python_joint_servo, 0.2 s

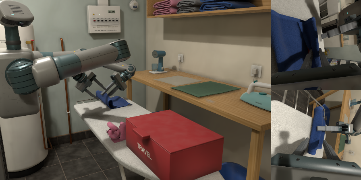R joints 102 -2 -105 127 -133 91 40, 506 135 966, 69 21 -69, 70 0 71, 65. L joints 91 24 -112 59 -39 114 -50, 553 202 928, -82 -14 -55, -56 0 83, 28. Torso joints 664. Base. Camera 38 -1261 1369, 44 86 -25, 89 -46 -2
right.servo_j([1.774, -0.033, -1.835, 2.222, -2.320, 1.585, 0.695])
right.gripper.move(0.065)
left.servo_j([1.588, 0.418, -1.961, 1.038, -0.688, 1.988, -0.876])
left.gripper.move(0.028)
torso.move(0.664)
base.move(0.000, 0.000, 0.000)

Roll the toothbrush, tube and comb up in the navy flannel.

right.servo_j([1.777, -0.052, -1.845, 2.219, -2.338, 1.605, 0.706])
left.servo_j([1.603, 0.397, -2.017, 1.011, -0.642, 2.002, -0.898])
left.gripper.move(0.024)
torso.move(0.663)
